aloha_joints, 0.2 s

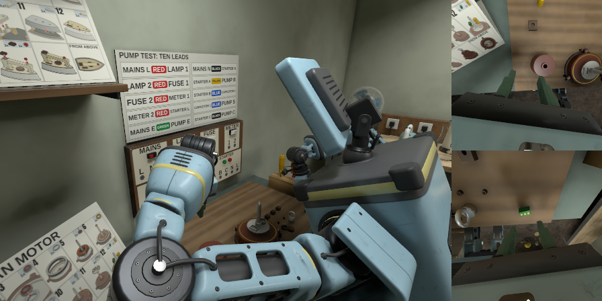R joints 141 61 -124 124 -73 88 44, 346 -309 84, -34 -8 -94, 22 -98 0, 42. L joints 149 68 -96 125 -77 91 43, 425 295 260, 24 -7 -97, -26 -97 0, 45. Torso joints 397. Base. Camera -31 664 651, 63 -70 -33, -74 -67 1
[2.598, 1.191, -1.671, 2.183, -1.342, 1.596, 0.742, 0.41, 2.465, 1.061, -2.160, 2.161, -1.269, 1.530, 0.771, 0.38, 0.397, 0.000, 0.000, 0.000]

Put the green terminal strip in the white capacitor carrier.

[2.598, 1.190, -1.671, 2.183, -1.342, 1.596, 0.742, 0.41, 2.434, 1.055, -2.169, 2.157, -1.299, 1.506, 0.785, 0.38, 0.397, 0.000, 0.000, 0.000]
